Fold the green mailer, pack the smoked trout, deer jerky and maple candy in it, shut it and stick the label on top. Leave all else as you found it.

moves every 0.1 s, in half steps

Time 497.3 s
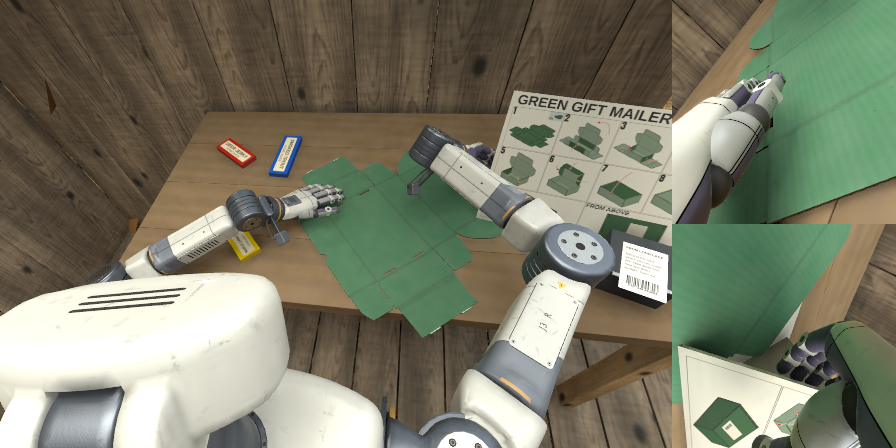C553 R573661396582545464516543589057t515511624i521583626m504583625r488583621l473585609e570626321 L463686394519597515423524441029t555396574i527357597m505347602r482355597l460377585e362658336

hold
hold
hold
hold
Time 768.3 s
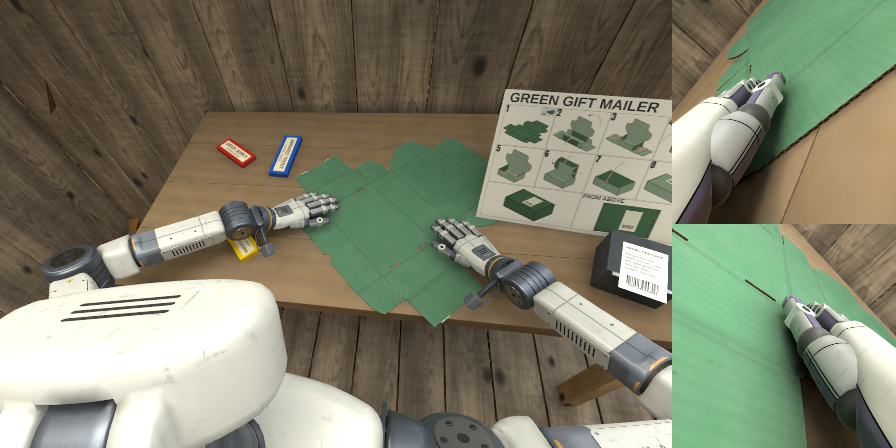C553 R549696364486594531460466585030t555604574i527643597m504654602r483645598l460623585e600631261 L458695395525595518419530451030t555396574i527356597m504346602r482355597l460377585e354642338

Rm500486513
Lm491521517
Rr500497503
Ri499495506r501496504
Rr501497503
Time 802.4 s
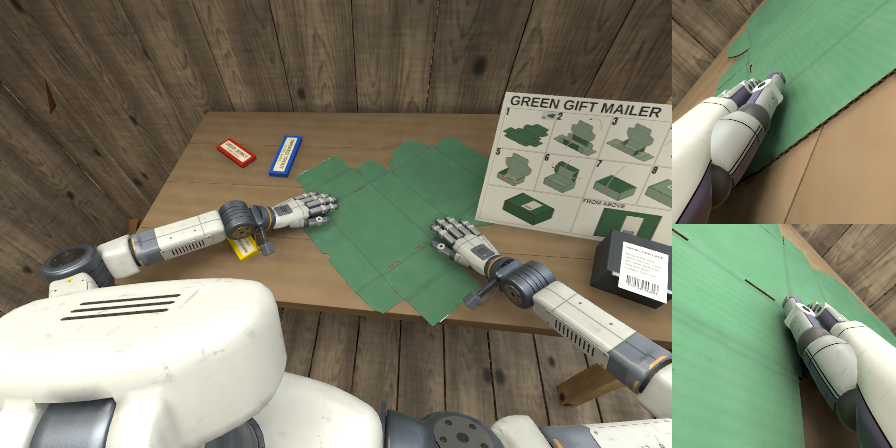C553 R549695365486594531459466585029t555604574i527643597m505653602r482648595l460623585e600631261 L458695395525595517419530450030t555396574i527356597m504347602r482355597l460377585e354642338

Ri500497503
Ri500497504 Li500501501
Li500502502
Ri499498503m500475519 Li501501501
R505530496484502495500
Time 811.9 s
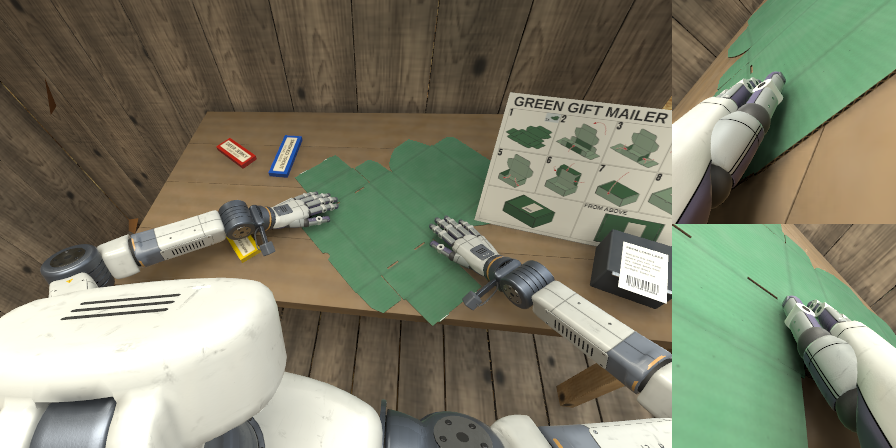C553 R549696365487594531459467585031t555604574i527646594m504655600r482648595l460623585e600632261 L457695395525595517419530450029t555396574i527357597m504347602r482355597l460377585e354642338

Rm499474521
Ri500498502 Li500501501
Rm499474521
hold
Li500501502
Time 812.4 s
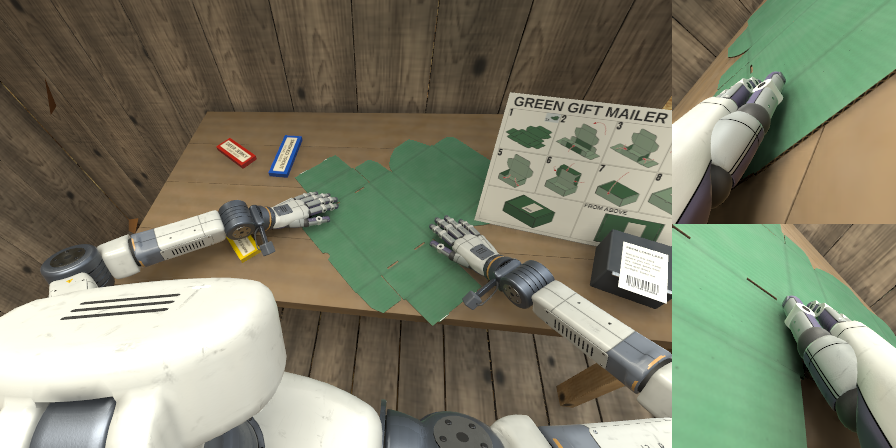C553 R549696365487594531459466585030t555604574i527644596m504654601r482648595l460623585e600631261 L457695395525595517419530450029t555396574i527357597m504347602r482355597l460377585e354642338

Ri500498502m499474521
hold
Rm500474521 Li500500501
Ri500498503m500473521
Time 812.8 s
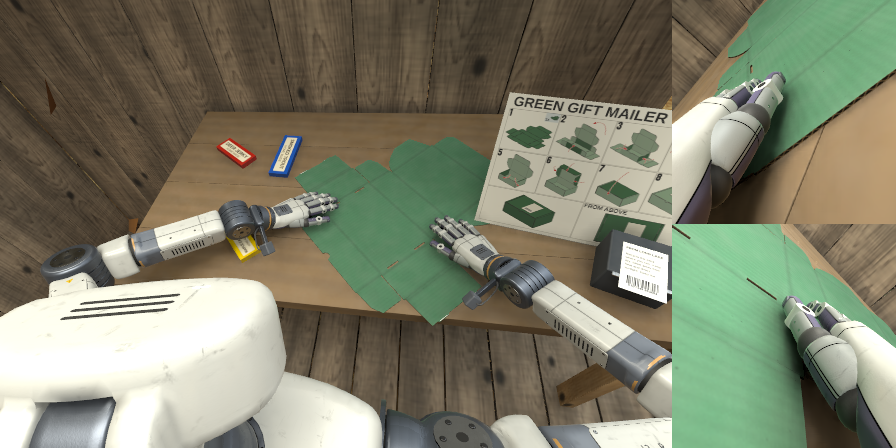C553 R549696365487594531459466585030t555604574i527644596m504654601r482648595l460623585e600632261 L457695395525595517419531450030t555396574i527356597m504347602r482355597l460377585e354642338

hold
Li500501501
Rm500473521 Li500501500
Ri499497502 Li500501501
Lm495521518
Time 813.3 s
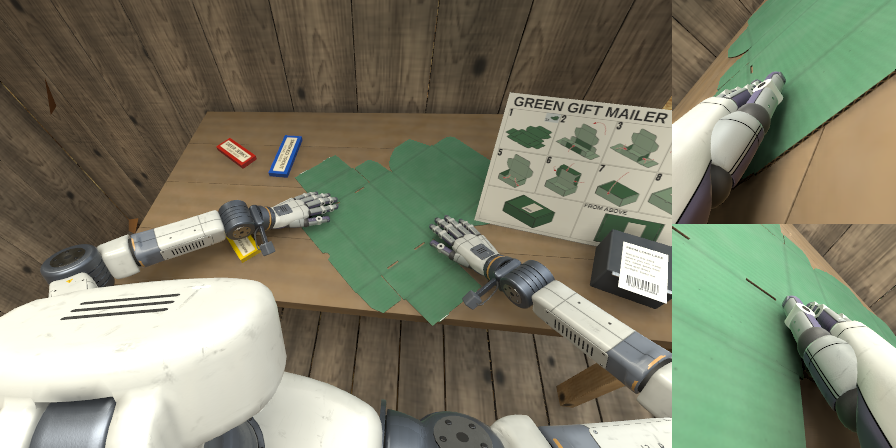C553 R549696365487594531459466585030t555604574i527644596m504653602r482648595l460623585e600631261 L457695395525595517419531450029t555396574i527357598m504347602r482355597l460377585e354642338

Li500500499
Ri499497503 Li500500499
Li500500498
Rm500474521 Li500500498
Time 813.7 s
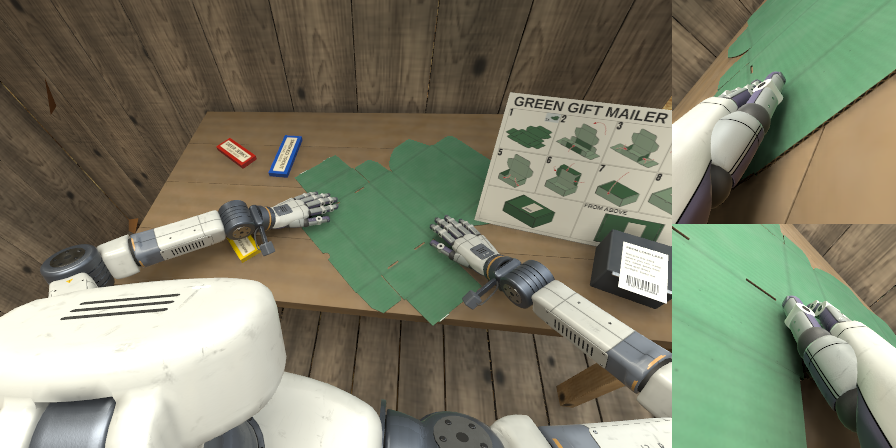C553 R549695365487594531459466585030t555604574i526643596m504653602r482648595l460623585e600632261 L457695395525595517419531450029t555396574i527357598m504347602r482355597l460377585e354642338

Li500500498
Li500499497m495520518
Li500499496
Ri500497504 Li500498495
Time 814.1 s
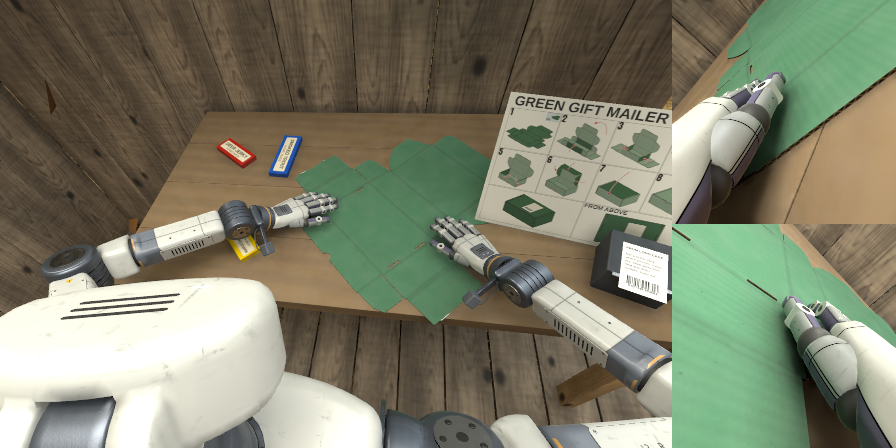C553 R549696365487594531459467585030t555604574i526643596m504654601r482648595l460623585e600632261 L457695395525595517419531450030t555396574i527356596m505346602r482355597l460377585e354642338

Li500497494m495519517
Ri501497504 Li499500500
Ri501497504 Li500500502
Li500501503
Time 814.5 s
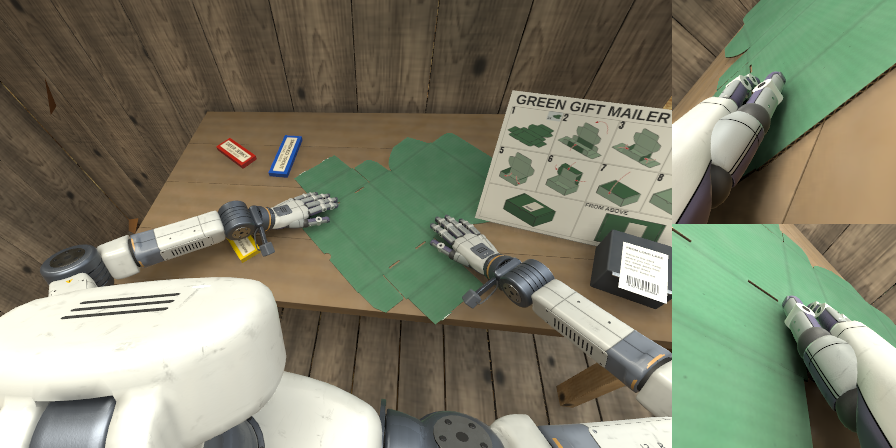C553 R549696365487594530460467585030t555604574i526644596m503654601r482648595l460623585e600632261 L457695395525595517419531450031t555396574i527355593m505346602r482355597l460377585e354642338

Ri502497504m502474522 Li500502503m494520517
hold
Ri502497503m502473522 Lr500501500
Ri502496504m502474522 Lm494521517
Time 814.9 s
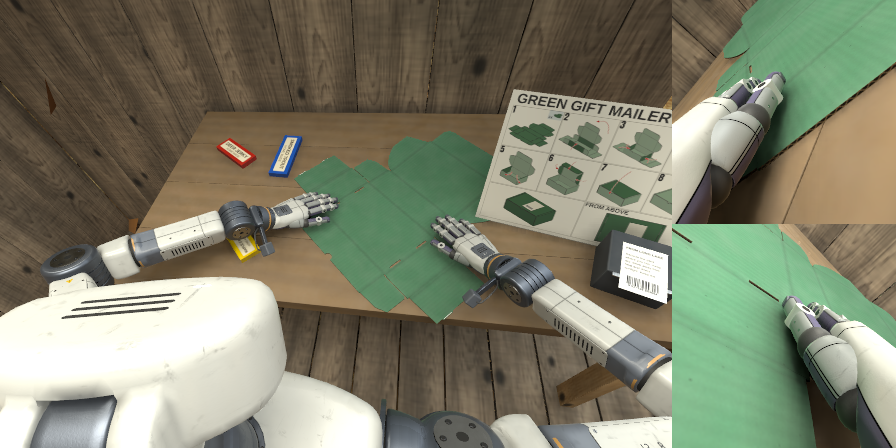C553 R549696365487594530460467586031t555604574i526645596m503655601r482648595l460623585e600632261 L457695395525595517419531450030t555396574i527356596m505346602r482355597l460377585e354642338

Rm503473522
Ri503496504 Li500501501m493521517
hold
Ri503496505 Lm493522518
Li500501502
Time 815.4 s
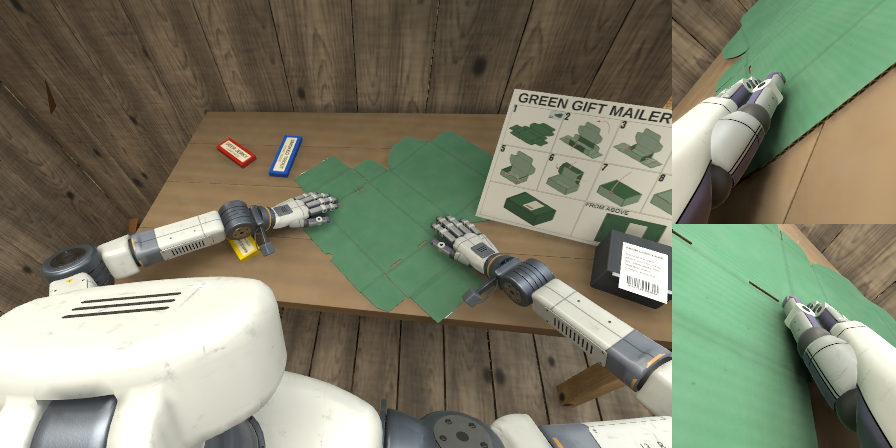C553 R549696366487594530460467586031t555604574i527644596m503655601r482648595l460623585e600632261 L457695395525595517419531450030t555396574i527356596m505347602r483355597l460377585e354642338

Rm504472522
Ri502497504
Ri503497503m504472522 Li500502502m493522518
Rm504472522
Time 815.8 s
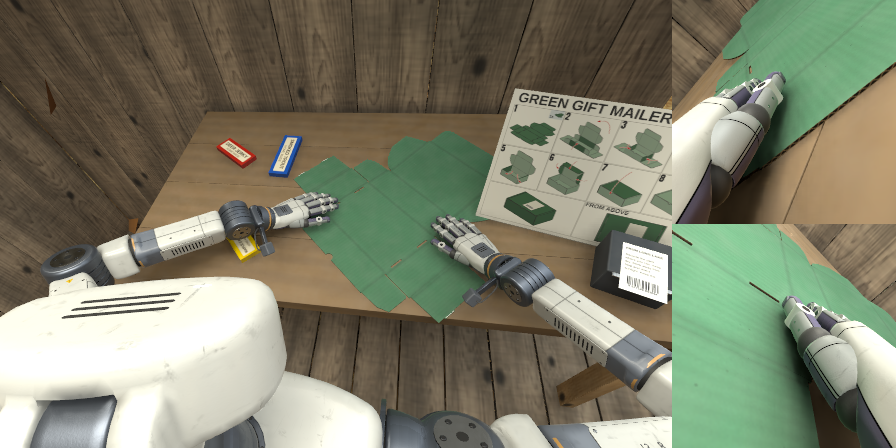C553 R549695366487594530461467586030t555604574i527644597m503654601r482648595l460623585e600632261 L457695395525595517419531450030t555396574i527356597m505347602r483355597l460377585e354642338

Ri502496505m504471522
Ri502497503 Li500501501
Lm492522519
Ri503498502
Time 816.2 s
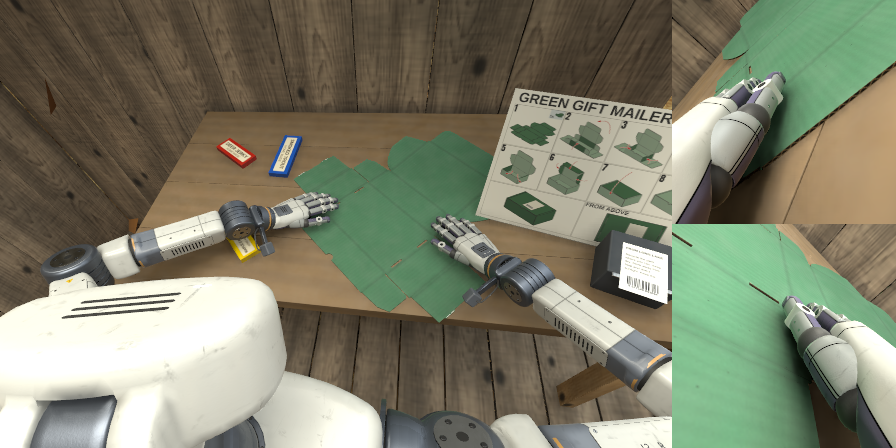C553 R549695366487594530461467586030t555604574i527644597m504653602r482648595l460623585e600632261 L457695395525595517419531450030t555396574i527356596m505347602r483355597l460377585e354642338

Ri502497502
Rm505472522 Lm492522518
Ri501496503
Ri501495504
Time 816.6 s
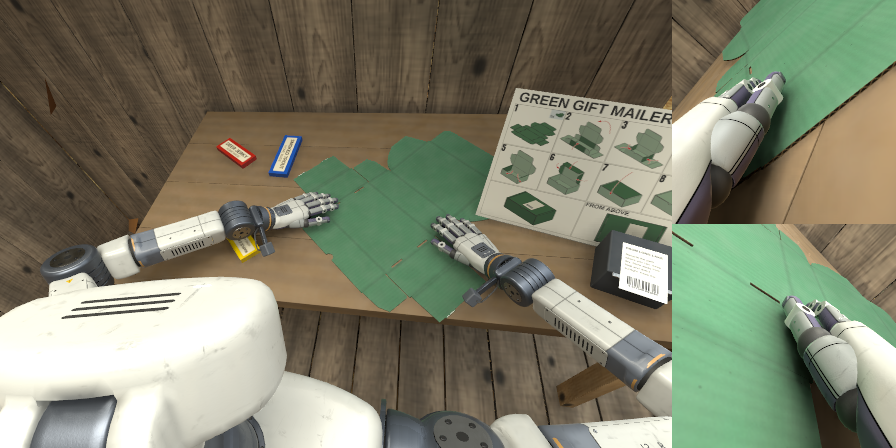C553 R549695366487594530461467586030t555604574i528643596m503654601r482648595l460623585e600632261 L457695395526595518419531450029t555396574i527356597m505347603r483355597l460377585e354642338

hold
Ri500497504 Li500502501
Ri500496504
Ri500496505m506471522 Li500501501m491521517
Li500502502
Ri500497504
Ri499496505m506471522 Li500502503
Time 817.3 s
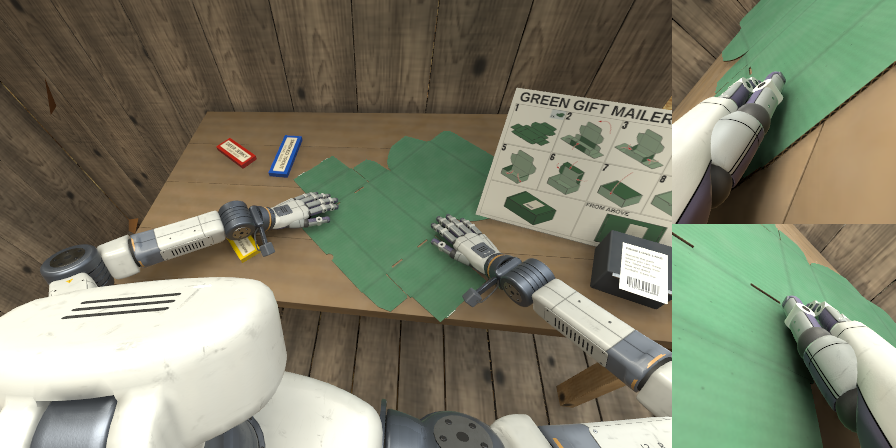C553 R550695366487594530461467586030t555604574i527643597m504654602r482648595l460623585e600632261 L458695395526595518419531450029t555396574i527358597m505347603r483355597l460377585e354642338

hold
hold
Ri500497504 Li500501501m491520516
hold
Rm507471522
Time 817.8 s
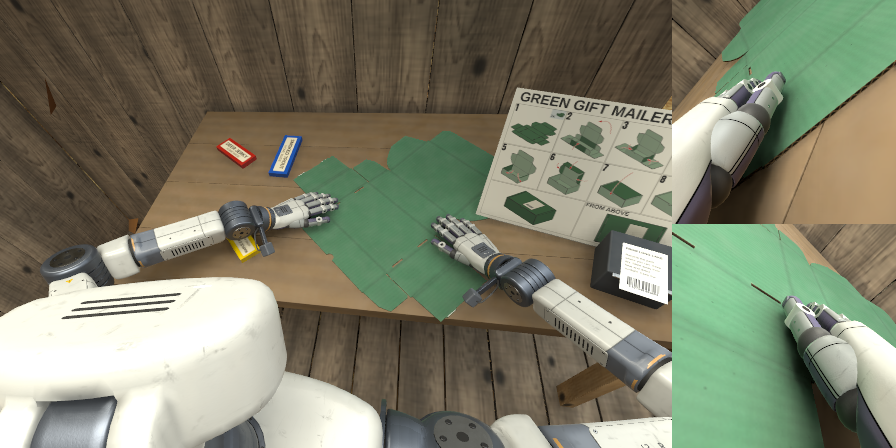C553 R550695366487594530461467586030t555604574i527644597m504653602r482648595l460623585e600632261 L458695395526595517419531450029t555396574i527357597m504347602r483355597l460377585e354642338

Ri500498503 Li500501501
hold
Li500501501
Ri500497503
Lm491520516
hold
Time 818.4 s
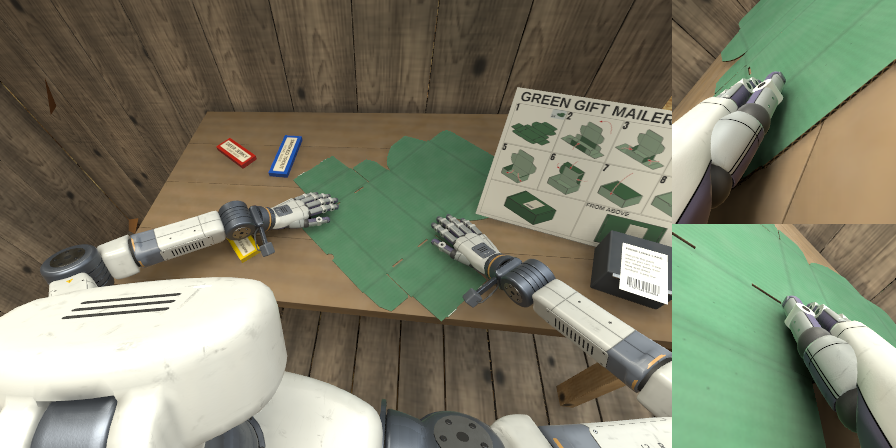C553 R550695366487594530461467586030t555604574i527644597m504654602r482648595l460623585e600632261 L458695395525595517419531450029t555396574i527357597m504347602r483355597l460377585e354642338

Lm491519517
Ri500496503 Lm491520517
Lm491520517
Lr500500501
Ri500495505
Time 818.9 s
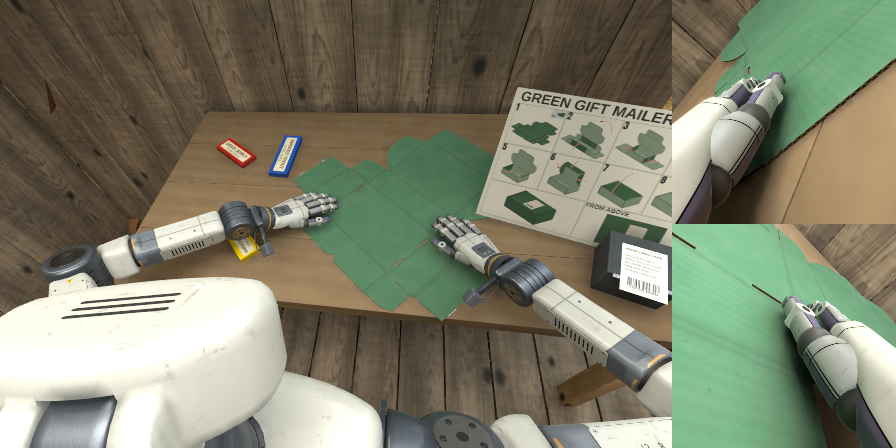C553 R550695366487594530461467586030t555604574i527643596m504654602r482648595l460623585e600632261 L457695395525595517419531450030t555396574i527357596m504347602r483355597l460377585e354642338

Ri500496504m507471522 Li500501502
hold
hold
Li501500500
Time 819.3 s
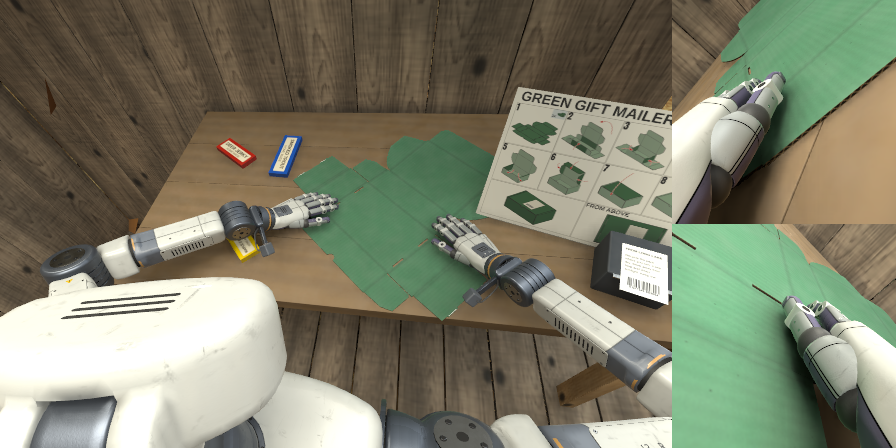C553 R550695366487594530461467586029t555604574i526643597m504653602r482648595l460623585e600632261 L457695395525595518419531450030t555396574i527356597m504347602r483355597l460377585e354642338

Ri500497504
Rm508472522
hold
Ri501496505
Ri501497504
hold
Rm507471522
hold
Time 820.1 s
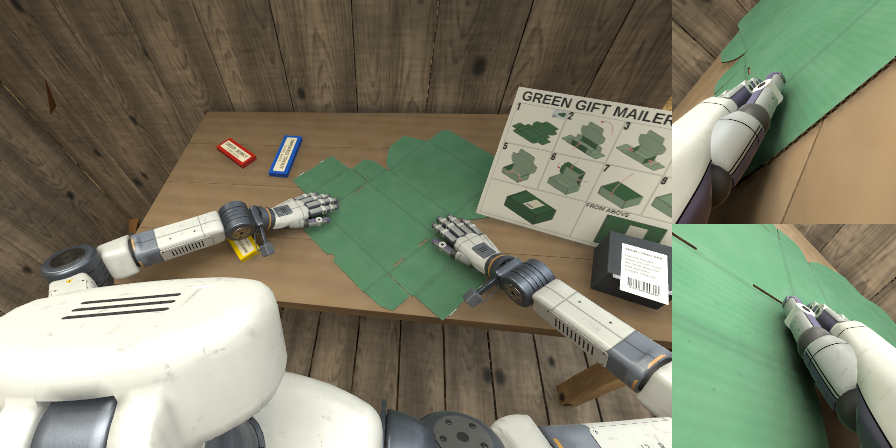C553 R550695365487594530461467586030t555604574i526644597m505654602r482648595l460623585e600632261 L457695395525595518419531450030t555396574i527356596m504347602r482355597l460377585e354642338

Li499500500r499500500
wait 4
Ri501497503 Lr501500500
Li500501500
hold
Li500502501
Li500503502
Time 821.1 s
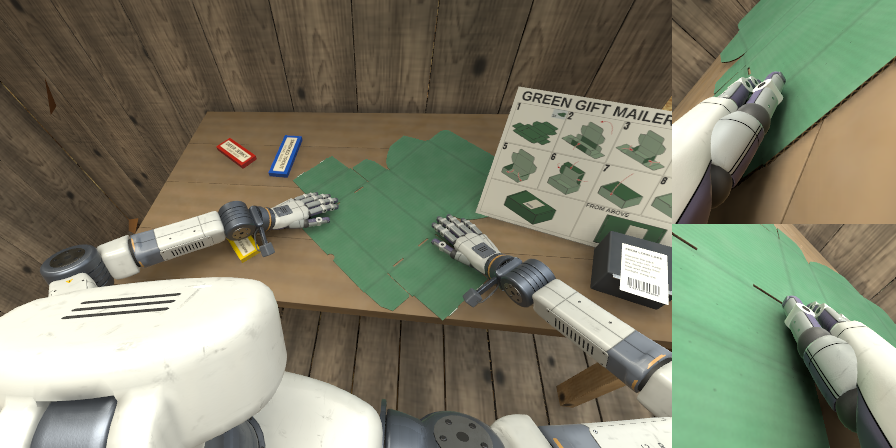C553 R550695366487594530461467586030t555604574i527644597m505654602r482648595l460623585e600632261 L457695395525595518419531450029t555396574i526357596m504347602r483355597l460377585e354642338

hold
Li500501501
Li500501502
Lm491520516
Ri502497504 Li500502503
Rm506472522
Li501502503
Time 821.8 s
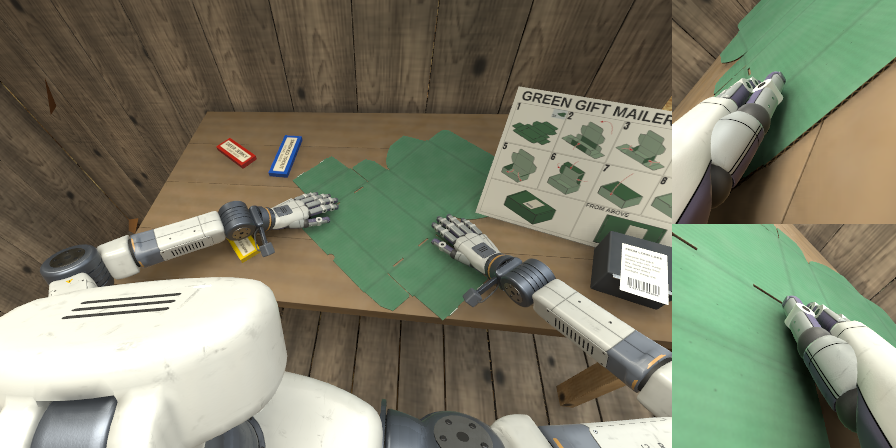C553 R550695366487594530461467586030t555604574i527644597m505654602r482648595l460623585e600632261 L457695395526595518419531450029t555396574i526357597m504347602r483355597l460377585e354642338

Ri501497503
Li501501502m491520516
Li500501501
hold
Ri502496504 Li500501500m491520517
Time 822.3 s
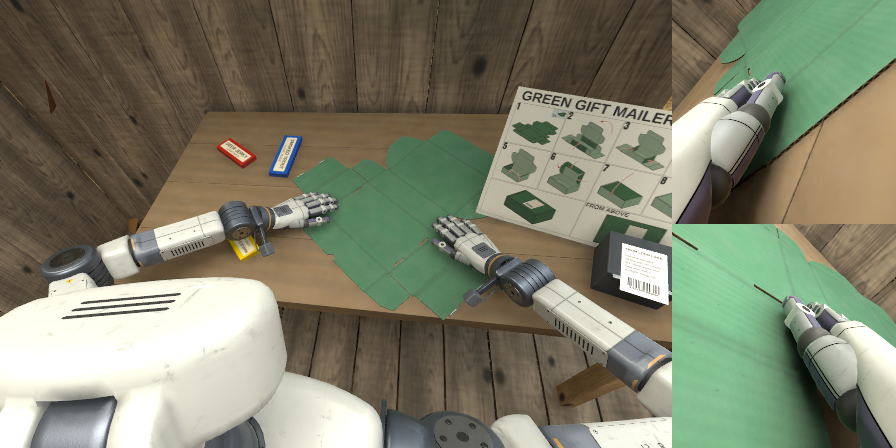C553 R550695366487594530461467586030t555604574i527644597m505654601r482648595l460623585e600632261 L457695395526595518419531450029t555396574i527357597m504347602r483355597l460377585e354642338

Rm506472522 Li500501501
hold
Li500502502m491519516
Ri501496504m506472521 Li500501502
hold
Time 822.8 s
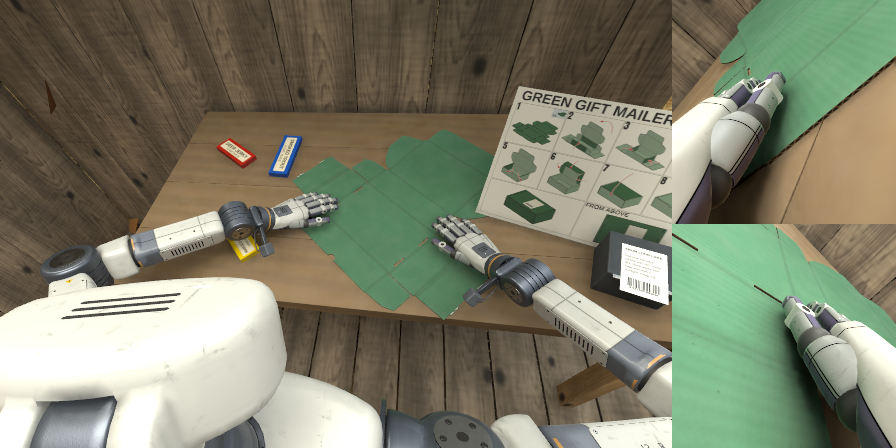C553 R550695366487594530461467586030t555604574i527643597m504654602r482648595l460623585e600632261 L457695395526595518419531450029t555396574i527356597m504347602r483355597l460377585e354642338

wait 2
Li500502502
Ri501496504m506473521 Li500503503
Li500502502
Li500501500
Ri501496505
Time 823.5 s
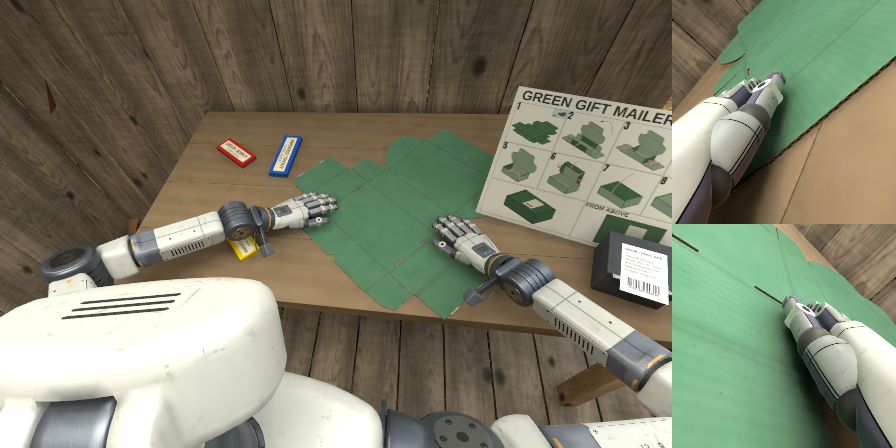C553 R550695366487594530461467586029t555604574i527643597m504653602r482648595l460623585e600632261 L457695395526595518419531451029t555396574i527357597m504347602r483355597l460377585e354642338

Li500501501m491518516
Li500502502
Ri501496504
hold
Li500501502
Ri501497504
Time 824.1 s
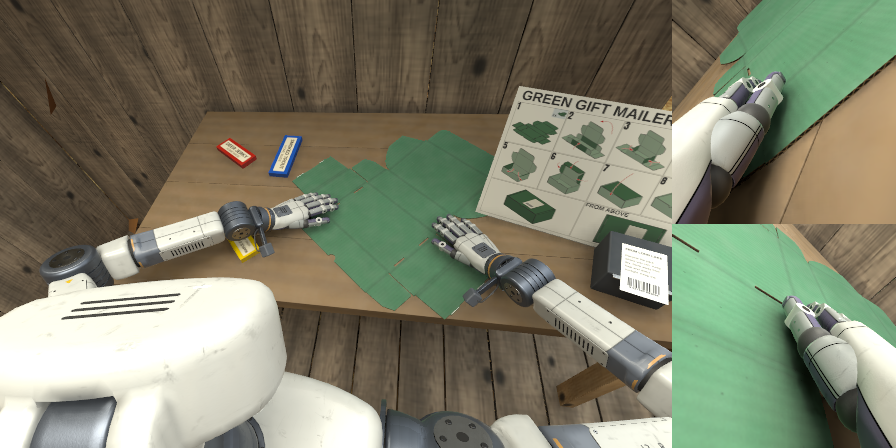C553 R550695366487594530461467586030t555604574i527643597m504653602r482648595l460623585e600632261 L457695395526595518419531451029t555396574i527357597m505347602r483355597l460377585e354642337

Li499501502
hold
Ri502497503
Rm506474521
Li500501501m490518515
hold
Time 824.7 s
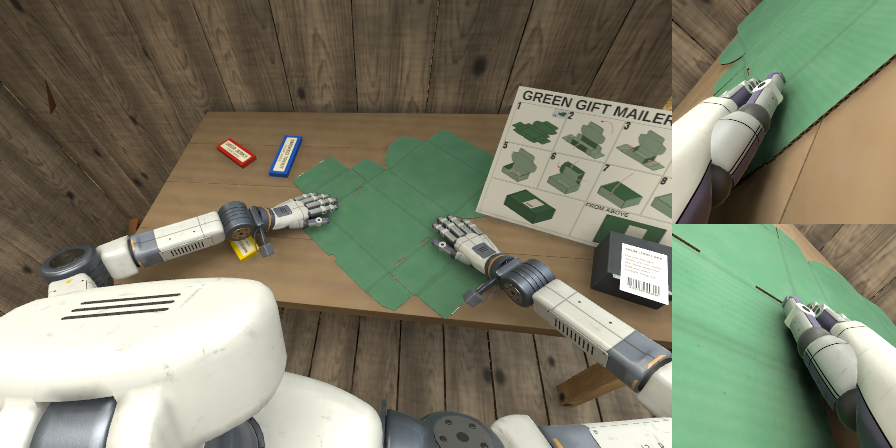C553 R550696365487594530461467586030t555604574i527644596m504654601r482648595l460623585e600632261 L457695395526595518419531451030t555396574i527356597m504347602r483355597l460377585e354642337

Ri502496504
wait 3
Rm506473522
Li499502502
hold
Rm506472522
hold
hold
Ri501496505
hold
hold
Ri502496504m506471522 Li500501501
hold
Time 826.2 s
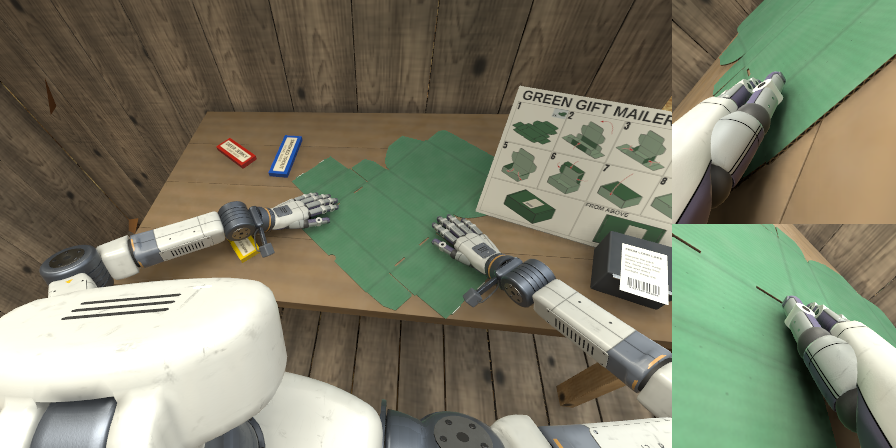C553 R550695365487594530461467586030t555604574i527644597m504654602r482648595l460623585e600632261 L457695395526595518419531451029t555396574i527357597m504347602r483355597l460377585e354642338

hold
Rm506472521
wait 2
Li500501502
Ri501496503
hold
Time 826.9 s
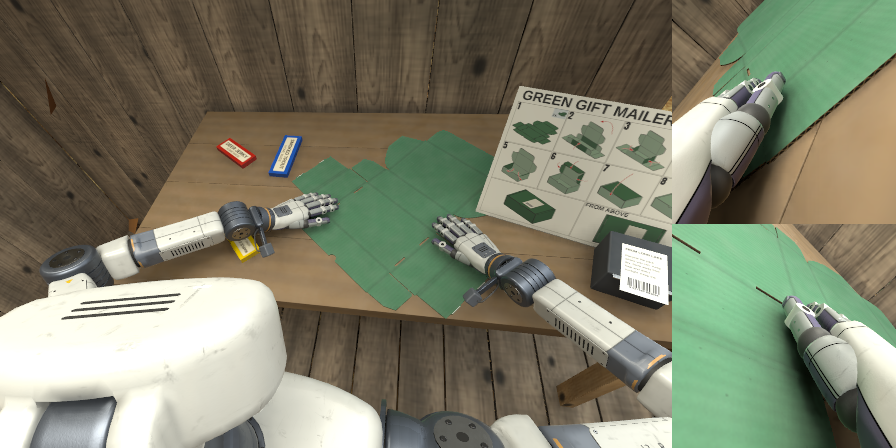C553 R550695366487594530461467586029t555604574i527643597m504653602r482648595l460623585e600632261 L457695395526595518419531451030t555396574i527356597m504347602r483355597l460377585e354642337

Li499503503
Ri501498503 Lm490517515
hold
Li500501501
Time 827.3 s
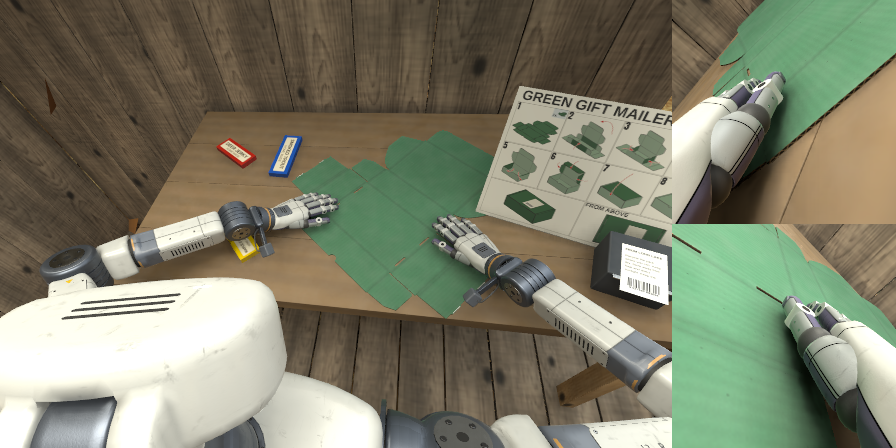C553 R550695366487594530461467586030t555604574i527643597m504653602r482648595l460623585e600632261 L457695395526595518419531451029t555396574i527357597m504347602r483355597l460377585e354642338

Ri501496504
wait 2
Ri501496504
Li499502502
Ri501496505
Rm507473521 Lm490518515
Ri501496504
Ri501497504
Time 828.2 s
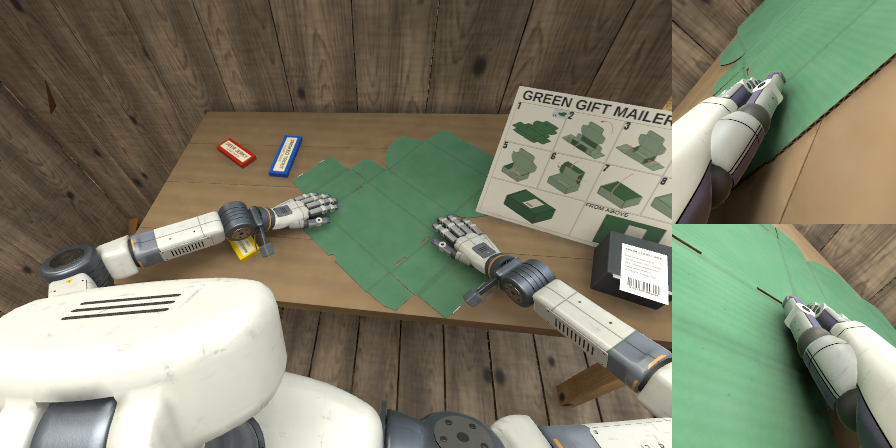C553 R550695365486594530461467586029t555604574i527643597m504653602r482648595l460623585e600632261 L457695395526595518419531451030t555396574i527356597m504347602r483355597l460377585e354642338

Li500502502
Ri501497504
Ri501494506
Ri501497503 Li500502503
